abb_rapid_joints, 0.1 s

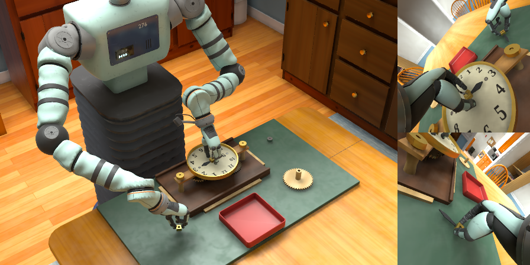R joints 54 43 -68 70 102 -42 -24, 542 -154 42, 0 0 -100, 51 86 0, 4, tips 13 27 104, 13 51 105, 6 38 53. L joints 29 24 -49 115 39 -111 95, 415 66 103, 0 0 -100, -100 1 0, 17, tips 13 -19 105, 12 -59 106, 5 -37 63. Torso joints 287. Base. Camera 1453 -682 1264, -64 43 -63, 58 81 -3
T_ROB_R: MoveAbsJ [54.5,42.8,-67.8,70.1,102.1,-42.1,-24.3], vmax, fine, tool0;
T_ROB_R: g_MoveTo 4.3;
T_ROB_R: Set_thumb [13.5,27.3,104.5];
T_ROB_R: Set_index [13.0,50.8,105.2];
T_ROB_R: Set_middle [5.5,37.7,53.3];
T_ROB_L: MoveAbsJ [29.1,23.8,-48.5,115.3,38.8,-111.3,95.5], vmax, fine, tool0;
T_ROB_L: g_MoveTo 16.8;
T_ROB_L: Set_thumb [12.7,-18.7,104.7];
T_ROB_L: Set_index [12.5,-59.4,105.6];
T_ROB_L: Set_middle [5.4,-36.9,62.6];
Set_torso [287.1];
Set_base [0.0,0.0,0.0];

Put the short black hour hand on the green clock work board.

T_ROB_R: MoveAbsJ [53.4,41.3,-67.5,68.0,102.0,-41.4,-26.7], vmax, fine, tool0;
T_ROB_R: g_MoveTo 0.0;
T_ROB_R: Set_thumb [14.7,39.3,101.0];
T_ROB_R: Set_index [15.0,38.8,101.2];
T_ROB_R: Set_middle [5.5,37.7,53.2];
T_ROB_L: Set_thumb [12.8,-18.5,104.1];
T_ROB_L: Set_index [12.4,-59.2,105.6];
T_ROB_L: Set_middle [5.1,-36.2,62.7];
Set_base [0.1,0.1,0.0];
